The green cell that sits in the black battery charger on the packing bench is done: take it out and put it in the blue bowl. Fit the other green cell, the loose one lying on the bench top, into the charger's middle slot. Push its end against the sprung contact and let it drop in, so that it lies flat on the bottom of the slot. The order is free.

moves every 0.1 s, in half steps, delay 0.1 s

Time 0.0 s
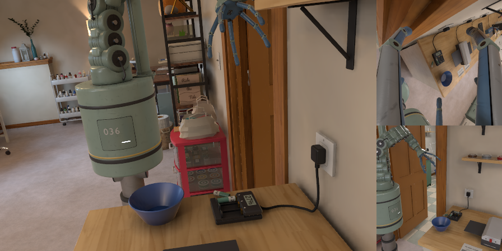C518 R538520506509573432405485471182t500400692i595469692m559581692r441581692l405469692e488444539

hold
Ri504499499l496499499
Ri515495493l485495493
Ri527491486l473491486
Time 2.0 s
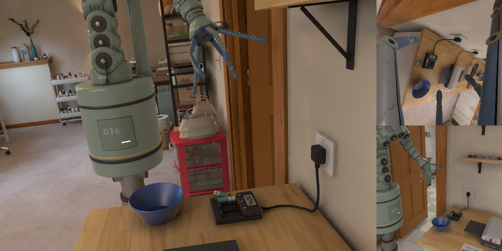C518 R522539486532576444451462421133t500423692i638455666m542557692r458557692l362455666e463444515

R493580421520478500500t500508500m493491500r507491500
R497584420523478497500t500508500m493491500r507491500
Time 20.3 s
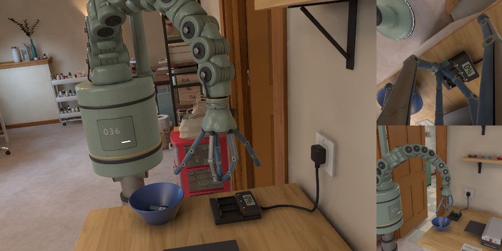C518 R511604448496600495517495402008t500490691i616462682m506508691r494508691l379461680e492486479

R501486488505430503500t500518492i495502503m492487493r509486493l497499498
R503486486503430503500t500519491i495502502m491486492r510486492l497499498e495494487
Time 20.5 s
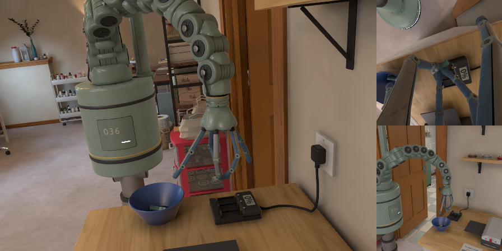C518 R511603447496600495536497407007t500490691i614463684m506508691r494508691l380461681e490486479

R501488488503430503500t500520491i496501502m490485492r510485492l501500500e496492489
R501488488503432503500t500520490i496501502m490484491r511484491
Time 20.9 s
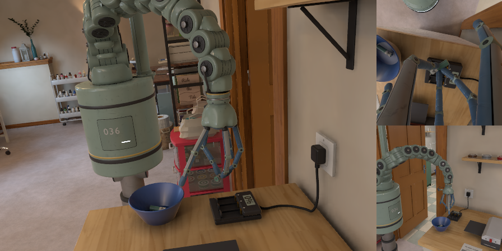C518 R511600444496600496581501441007t500491691i608465687m506508691r494508691l380461680e488485476

R505490485504430501500m489484491r511484490l509503505e490502481
R501494484504430501500e492502482
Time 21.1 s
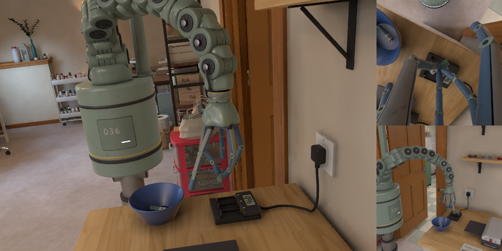C518 R512598442496600496594503465007t500491690i604466688m506508691r494508691l383462682e487486474

R504496482504430501500i498500501m489484491r512484490l507502504e488508479
R504496482503430503500t500520491m489484491l507502504
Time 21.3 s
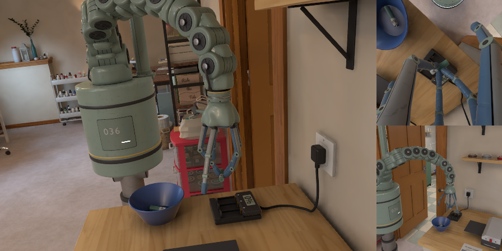C518 R512598441496600497599503490007t500491690i604466688m506508691r494508691l388464685e486486472

R502498482503430503500e491512477
R502502482504430501500e493512476
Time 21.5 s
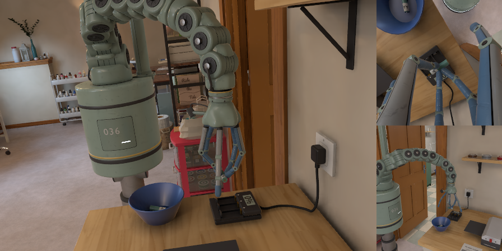C518 R512597439496600497599504510007t500491690i603467689m506508691r494508691l391465687e484488470

R504504480504430501500
R502508482504432501500
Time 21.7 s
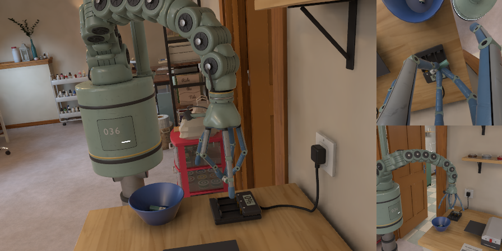C518 R513598437496600498591505541007t500491691i603467689m506508691r494508691l394466689e484489468

R501510486504432501500e486526479
R503512486504430499500e493516484
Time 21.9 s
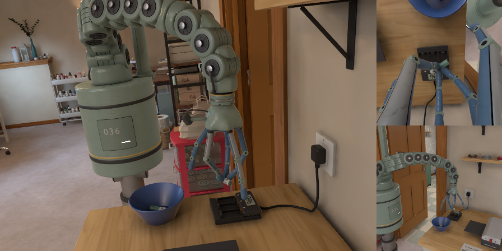C518 R513598435496600498578504563007t500491691i603467689m506508691r494508691l394466689e482492465

R503516488504430499500
R502516490502430500500
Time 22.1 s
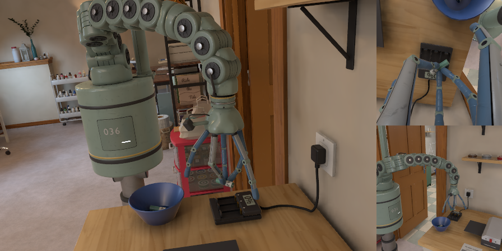C518 R513600434496600499559503581007t500491691i603467689m506508691r494508691l394466689e481494463

R502518492502430500500
R501524494504430501500
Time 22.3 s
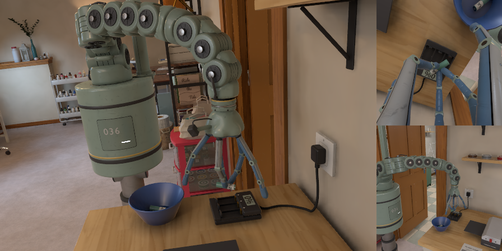C518 R513601433496600499536503593007t500491691i603467689m506508691r494508691l394466689e480497461

R502528490502438498500
R500536492502450498500
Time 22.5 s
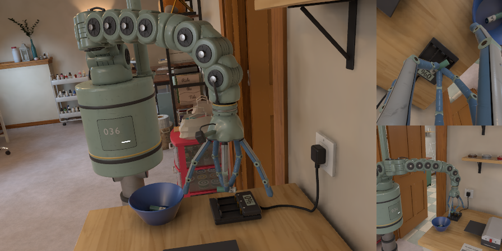C518 R514604432496600499511501599007t500491691i603467689m506508691r494508691l394466689e479502460

R499528496502468500500
hold
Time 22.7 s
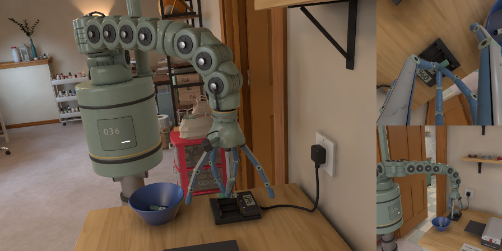C518 R513608431496600500495500600007t500491691i603467689m506508691r494508691l394466689e478506459

hold
hold
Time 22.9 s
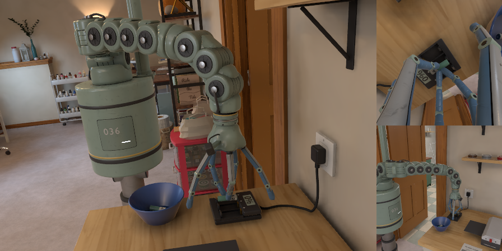C518 R513609431496600500492500600007t500491691i603467689m506508691r494508691l394466689e478507458

hold
R502504500500498500500
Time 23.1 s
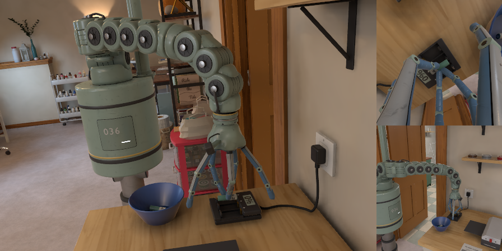C518 R513609431496600500492500600007t500491691i603467689m506508691r494508691l394466689e478507458

R504508501
R504510501
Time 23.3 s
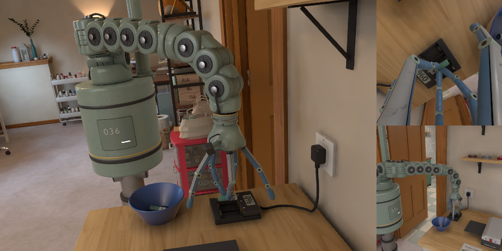C518 R513609431496600500491500600007t500491691i603467689m506508691r494508691l394466689e478507458

R502510502
R498508502
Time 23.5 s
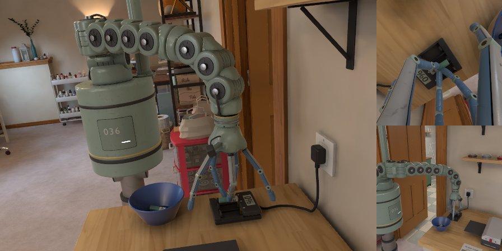C518 R514610431496600500491500600007t500491691i603467689m506508691r494508691l394466689e479508458

R496506499
R495504497
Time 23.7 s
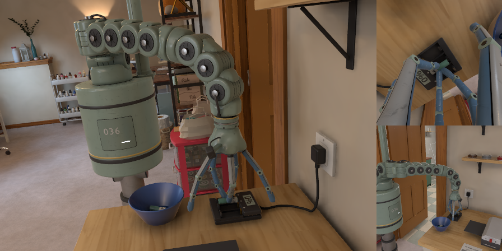C518 R513611431496600500491500600007t500491691i603467689m506508691r494508691l394466689e479509458

R494504499
R496506499
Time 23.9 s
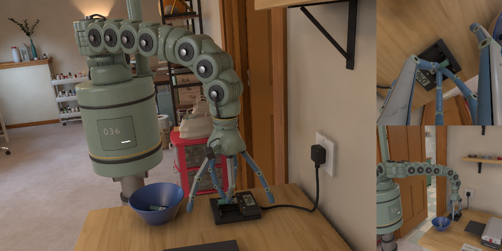C518 R513612431496600500491500600007t500491691i603467689m506508691r494508691l394466689e478509458

R498510500
R500512500
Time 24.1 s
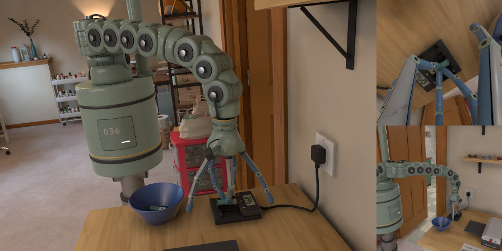C518 R513612431496600500491500600007t500491691i603467689m506508691r494508691l394466689e478509458

R500512502
R500512500499500496500
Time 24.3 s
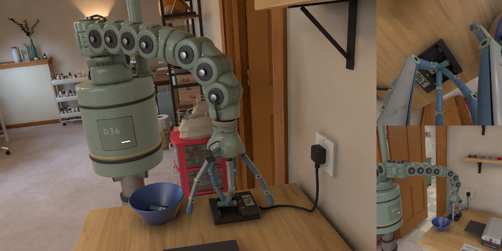C518 R513614431496600500491500600007t500491691i603467689m506508691r494508691l394466689e478510458

R500512500499500494500
R498508500t500519491m488484490r513484490l501500500
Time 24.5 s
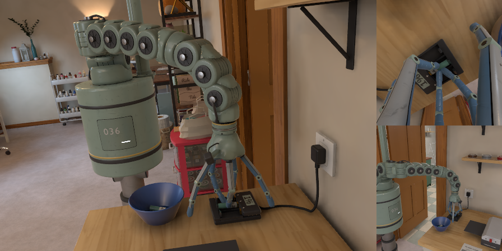C518 R513615431498600499491501600007t500491691i603467689m506508691r494508691l394466689e478510458

Rr513485491
hold
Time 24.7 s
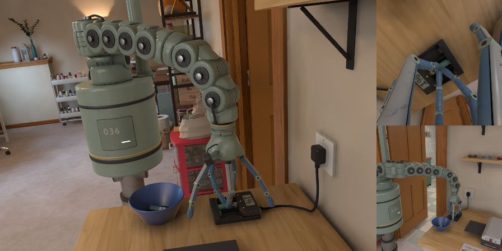C518 R513615431499600499491501600007t500490691i603467689m506508691r494508691l395466689e477511458

Rr513485491l502501500
Rt500517493m490486492r511487492
Rt500507497m496494497r505495497l501500500
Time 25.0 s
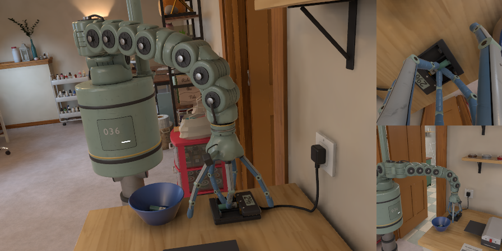C518 R513615431499600499491501600007t500490691i603467689m506508691r494508691l397466689e477511458

R498502500t500499500m500501500r500501500l498499500
R498500500t500499500m501501500r499501500
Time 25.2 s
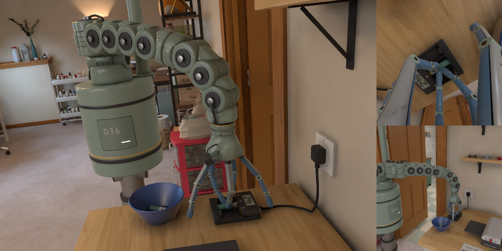C518 R513615431499600499491501600007t500489691i603467689m506508691r494508691l397467689e477511458

Rt500499500m501502500r499502500
R500502500t500498500m502502500r499502500
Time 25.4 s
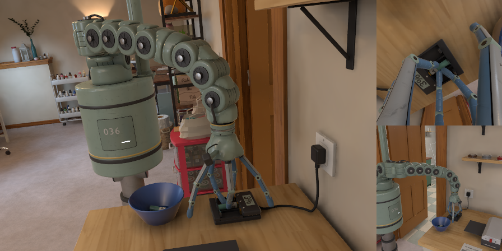C518 R513615431499600499491501600010t500488691i603467689m506509691r494509691l395466689e477510458

Rt500496500i502499499m503504500r497504500l498499499
Rt500493500i517494491m504505500r496506500l483494490
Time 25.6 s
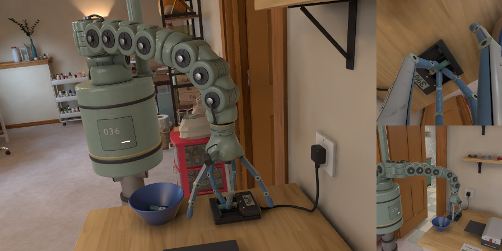C518 R513615431499600499491501600012t500487691i603467689m507510691r493509691l395466689e477510458

Ri524492486m504506501r495507501l476492485
Ri523492485r495506501l476492484e511488498
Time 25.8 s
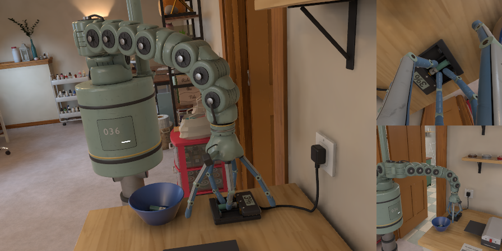C518 R513615431499600499491500600020t500483691i612463684m509513690r491512690l386463684e477511458

Rt500498501i517494487r497505502l484495488e519476498
Rt500499500i513496489m500501500r499502501l490497491e524474503
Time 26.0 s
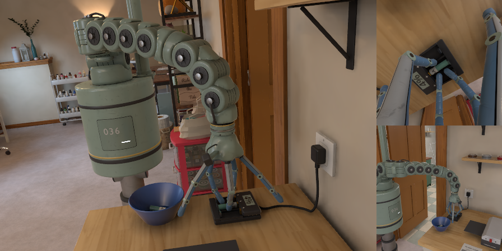C518 R513615431499600499491500600025t500481691i627459675m511515691r489515691l370458673e477509458

Rt500505498i506498496m497496499r503496499l496499496e526476502
Rt500510497i494502505m495493498r505493498l503501502e526478504
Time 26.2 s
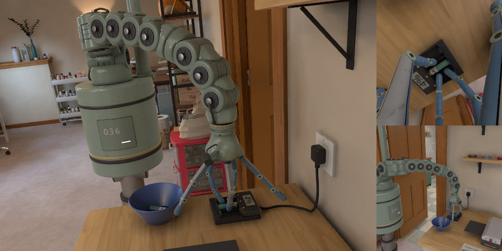C518 R513615431499600500491500600026t500480691i634457669m511515691r489515691l365456669e480507458

Rt500512496m494492497r506491497l506502505e524482503
Rt500496502i504499497m503504502r497503502l491497491e526482502
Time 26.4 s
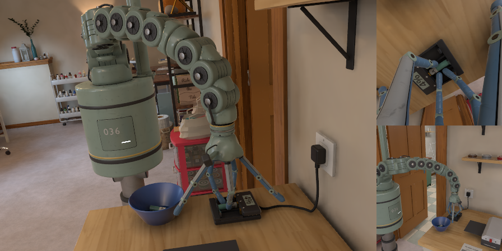C518 R513615431499600500491500600013t500487689i632457671m507510689r492511689l371458674e482504458

Rt500492503e524484503
Rt500490504m505507503r495507503e519486506
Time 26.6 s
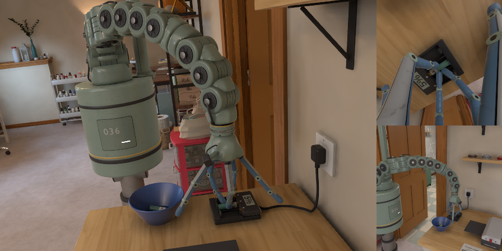C518 R513615431499600500491500600015t500486690i635456669m508511690r492511690l371458674e484502458

Rt500497501m503505501e518490504
Ri503499497m502503501r498503501l495498495e518492502
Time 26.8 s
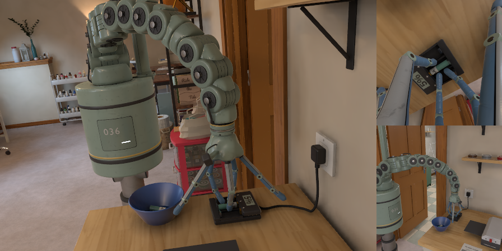C518 R513615431499600500491500600024t500481692i636456668m510514691r490514691l367457670e486501459

R500502500t500502499m502503501r498503501l495498495
Re512496503
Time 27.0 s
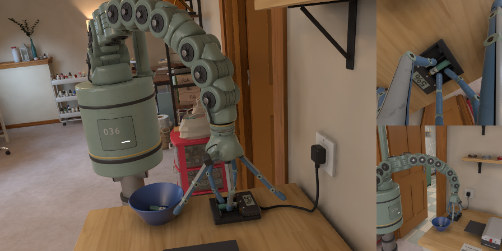C518 R513615431499600500491500600025t500480692i636456668m511515691r490514691l366456670e488500459

hold
Rr498503501l495498495e514496503
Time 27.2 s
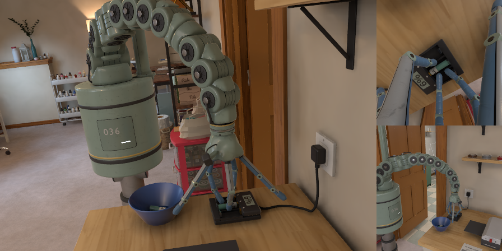C518 R513615431499600500491500600026t500481691i637456667m512516691r489515691l365456669e489499459

R500502500
hold
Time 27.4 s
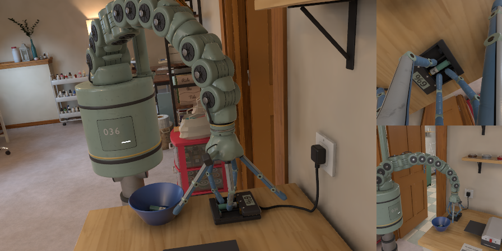C518 R513615431499600500491500600026t500481691i637456667m512516692r489516691l365456668e490499459

R502496500499500514500m501501501
R504488501496500528500m500500501
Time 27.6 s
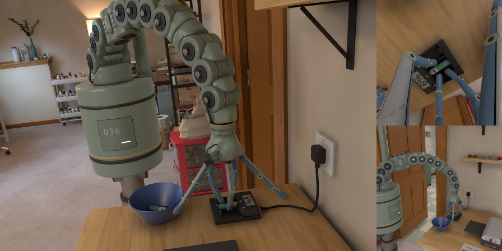C518 R513615431498600500491500600027t500481691i637456667m512517692r488516691l364456667e490498459

R508466500493500521500m499499499r500499500e541492529
R500448502491500502500m499498499r501498500
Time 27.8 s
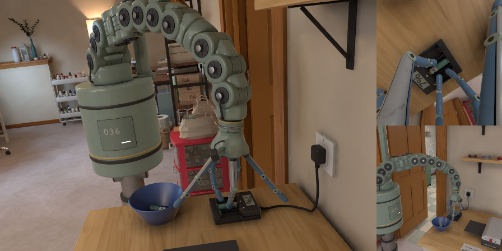C518 R513613431487599498491500600028t500481691i637456667m512517692r487518692l363456667e495500461

R497442503486498489500
R494454501481498482500
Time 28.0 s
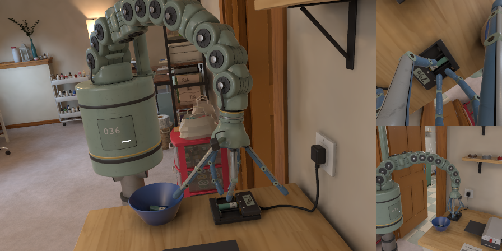C518 R513607431489599495491504599027t500481691i637456667m512516691r488516692l363456667e496495463

R495464503478498477500
R493466505477498475500
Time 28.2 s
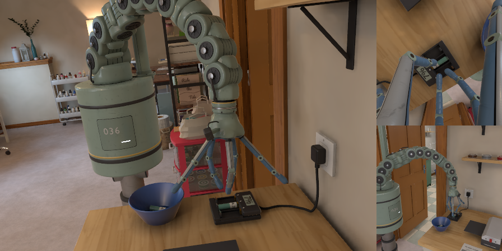C518 R513603431497599487490513599026t500481691i637456667m511516691r488516692l363456667e494487467

R493466505477498473500
R497468505477498473500
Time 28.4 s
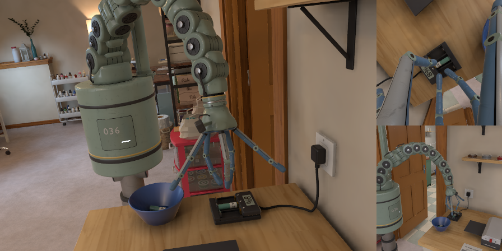C518 R513599431507597477491523597026t500481691i637456667m511516691r489516692l363456667e490480471

R495470505477498475500
R493470503477498475500
